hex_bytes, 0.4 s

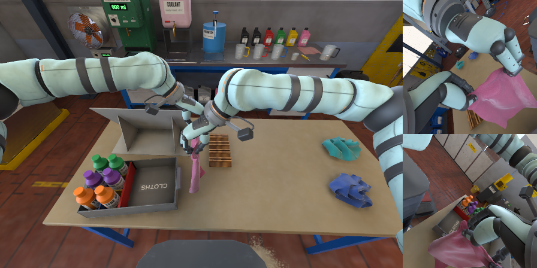R -16 335 255, 0 100 -1, -100 0 -6, 0, tips 15 37 101, 17 51 105, 4 48 104. L -21 336 349, 0 100 0, -100 0 -6, 0, tips 14 -39 101, 17 -50 106, 3 -49 105. Base. Head 0 45. Camera 1505, 0 72 69, 100 0 0

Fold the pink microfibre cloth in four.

80883D81E800800800FFF80080080080080080080080080080883D820800800800FFF800800800800800800800800800800800800800800
